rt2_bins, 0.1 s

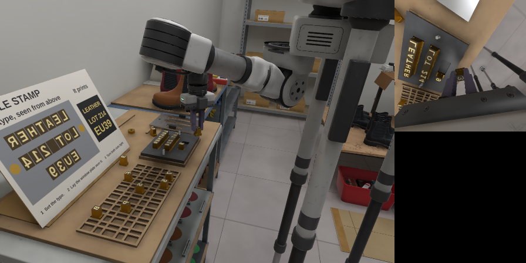R 497 -96 94, -7 7 -100, -74 -68 1, 17. Base. Camera 264 805 502, 23 -88 -42, -96 -28 6

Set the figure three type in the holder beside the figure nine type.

0 135 136 125 128 128 94 254 128 128 128
